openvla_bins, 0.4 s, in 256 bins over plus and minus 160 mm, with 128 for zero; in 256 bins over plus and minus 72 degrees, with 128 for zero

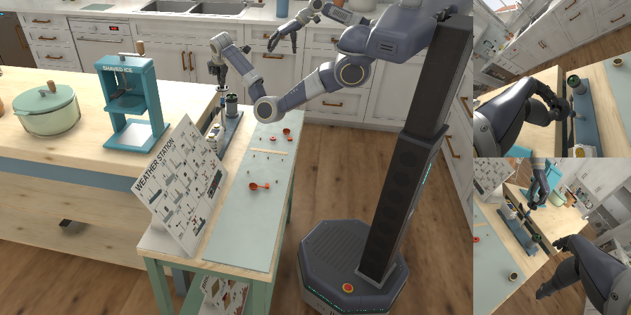R 211 -493 1608, -15 81 57, -97 0 -25, 96, tips 15 -12 123, 21 106 124, 4 106 125, -13 107 122, -28 104 102. L -61 -318 1475, 0 78 63, 19 61 -77, 8, tips 16 -35 124, 24 -57 125, 6 -58 125, -10 -43 56, -22 -42 51. Base. Camera 1705, -2 -80 -61

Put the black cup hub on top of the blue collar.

128 128 128 128 128 128 255 128 128 128 128 128 128 128 128 128 128 128 128 128 128 128 128 133 132 128 131 128 0 128 128 128 128 128 128 128 128 128 128 128 128 128 128 128 128 128 128
